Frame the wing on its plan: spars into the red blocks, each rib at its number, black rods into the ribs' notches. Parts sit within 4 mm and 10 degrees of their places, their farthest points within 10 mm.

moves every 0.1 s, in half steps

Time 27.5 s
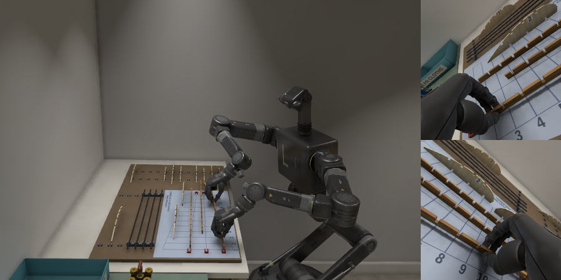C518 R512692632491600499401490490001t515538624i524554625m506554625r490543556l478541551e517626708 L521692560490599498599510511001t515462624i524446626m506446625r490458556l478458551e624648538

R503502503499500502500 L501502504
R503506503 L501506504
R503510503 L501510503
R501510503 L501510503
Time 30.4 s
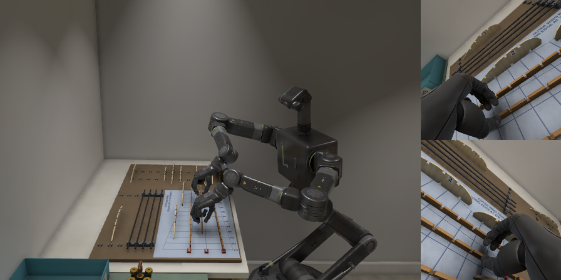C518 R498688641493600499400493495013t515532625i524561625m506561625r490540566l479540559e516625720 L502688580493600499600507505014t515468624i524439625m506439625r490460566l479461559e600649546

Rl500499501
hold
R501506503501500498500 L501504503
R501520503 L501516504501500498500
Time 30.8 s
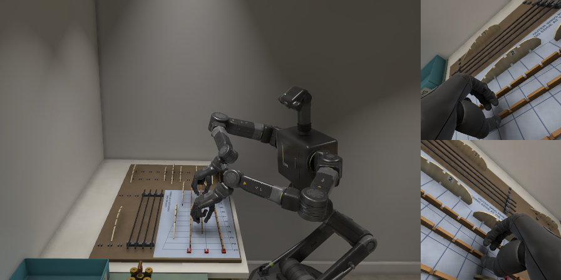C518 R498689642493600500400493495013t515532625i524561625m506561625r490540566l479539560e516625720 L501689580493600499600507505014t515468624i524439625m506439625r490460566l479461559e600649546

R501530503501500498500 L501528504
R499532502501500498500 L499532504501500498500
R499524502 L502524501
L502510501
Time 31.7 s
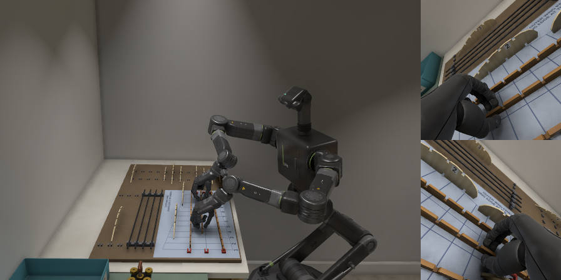C518 R498695642494600500400494495010t515534625i524560625m506560626r490540566l479539560e516629719 L501695580494600500600506505012t515467624i524440625m506440625r490460566l479461559e600651546

Rt500506500i500496500m500495500 Li500504500m500504500
Rt500506499i500495500m500494499 Lt500496500i500504500m500504500
Rt500506499i500495500m500494499 Lt500496500i500504500m500504500
Rt500501499i500495500m500499499 Li500505500m500504500
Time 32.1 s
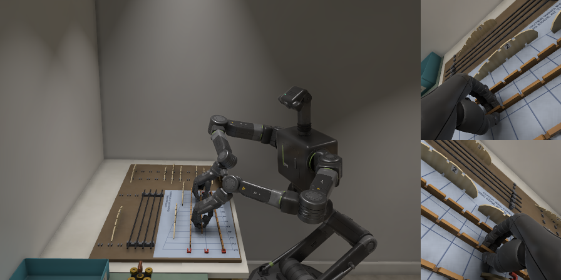C518 R498695642494600500400494495002t515538625i524555626m507555626r490540566l479539560e516629719 L501695580494600500600506505003t515463624i524444625m507444625r490460566l479461559e600651546

Rt500505499i499499500m500498499 Lt499500500i500505500m500505500
Rt501510497i499498498m499497498r500500499l500501499 Lt500497499i499501499m500501499
Rt501514496i499497498m499495498r500500497l501500497 Lt501492497i499502498m499502498r500500498l500500499
Rt501514495i499495497m499494497l501500497 Lt501487496i499503498m499503498r500500497l500500497
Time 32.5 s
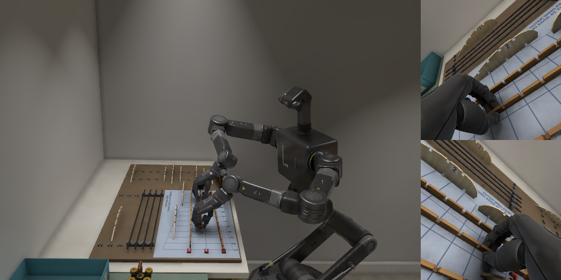C518 R498695642494600500400494495001t515540625i524555625m506555626r490540564l479539558e516629719 L501695580494600500600506505002t515462624i524445625m506445625r490460565l479461559e600651546

R501496503i499494498r500500497l501501497 L501496503l501500497
R501488503t501512496m500493497r500500497l501500497 L501486503t501490497m500504498r500500497
R501476503l500500498 L501474503i499506498m500505497r500500497l501499497
R501460503r500500497l500500498 L502458501
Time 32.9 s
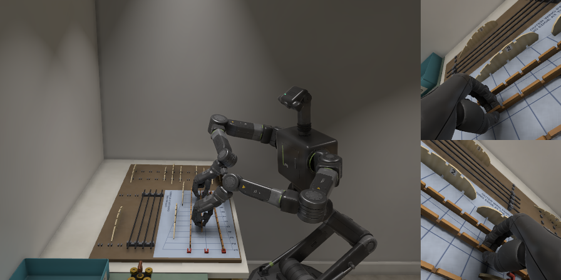C518 R498693642494600500400494495000t515540625i524555625m506555625r491540561l479539555e516628720 L501692580494600500600506505001t515461624i524445625m506445625r490460561l479460555e599651546

R502450501 L502450501r500500497l500500498
R502450501r500501497l500501498 L501450503l500500498
R501460503e506474502 L501462503r500499497l500500498
R501476503 L501476503
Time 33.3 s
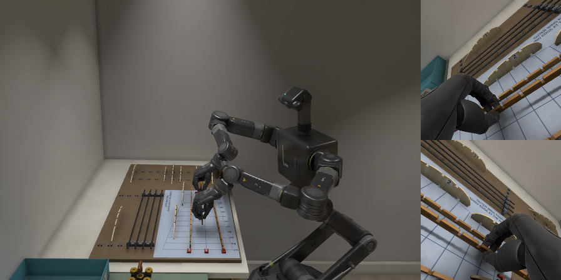C518 R498685642494600500400494495000t515540625i524555625m506555625r491541558l479540552e517623721 L501684580494600500600506505001t516461624i524445625m506445625r490459558l479460553e599648546

Rr499501499l500501499
Lr500499498l500499499
hold
Rr500501499l500501499
R503496492 L503494492m500504498r499498499l500499499e503492499
R506492477 L505490479
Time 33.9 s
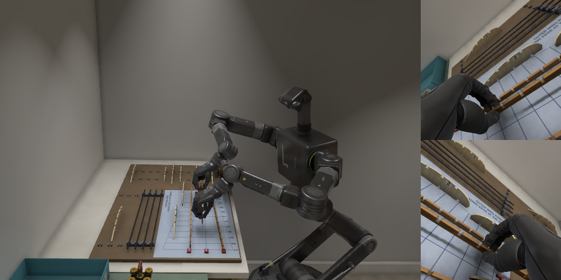C518 R498684641494600500400494495000t515540625i524555625m506555625r490542556l478542551e517622720 L502684580494600500600506505001t516461624i524445625m507445625r490458556l478459551e599647546

R510486453 L510486453
R517482425499500502500 L514484427
R520490403 L518490403501500503500
R523508389 L519506388
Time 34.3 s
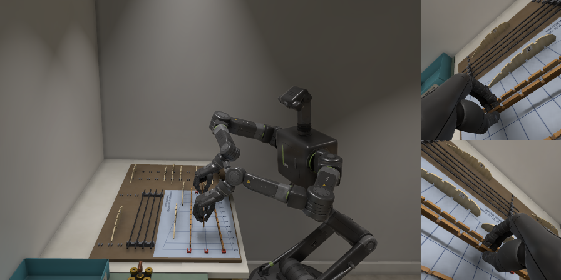C518 R500682631494600500400494495000t515540625i524555625m506555625r490542556l478542551e519621708 L503682570494600500600506505001t516461624i524445625m507445625r490457556l478458551e605646543

R521526395499500502500 L519526395
R516538417 L516540417499502502500e531512489
R509540448 L511540449
R505536479 L505534479
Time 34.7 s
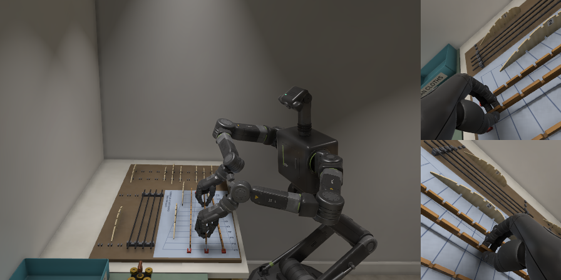C518 R503688612493600501400493495000t515540625i524555625m506555625r490542556l478542551e523627691 L507688550493600501600507504001t516461624i524445625m507445625r490457556l478458551e612648541

R504524495 L502522494
hold
hold
hold
R501498503
